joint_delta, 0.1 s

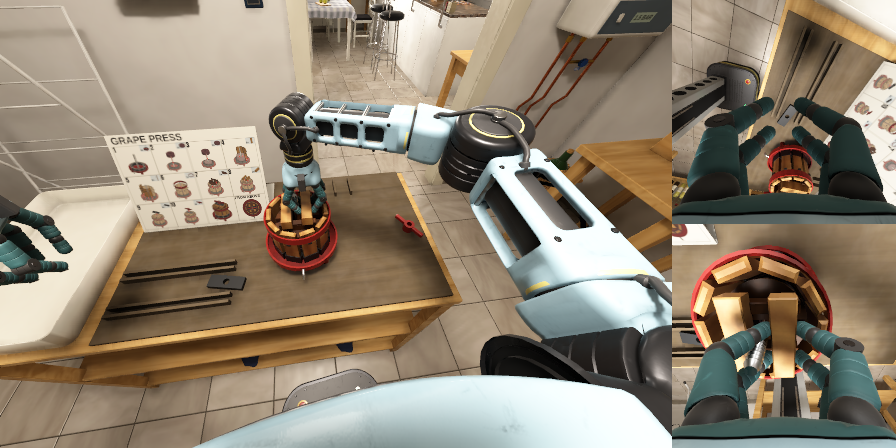R joints 95 16 -96 74 -83 87 -25, 528 -41 1042, -1 0 -100, -12 -99 0, 20, tips 19 -19 130, 19 18 131, -19 18 131, -19 -18 131. L joints 111 81 -92 111 -80 107 44, 403 380 1152, 0 0 -100, 97 24 0, 20, tips 19 18 131, 19 -18 131, -19 -18 131, -19 17 131. Torso joints 768. Base. Camera 127 -16 1462, 60 -15 -79, -25 -97 0

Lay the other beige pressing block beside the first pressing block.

R492501496504494490502485t500515494i500477490m500476489r500524489 L500500500501500500500500i500500500m500500500r500500500 B500500500
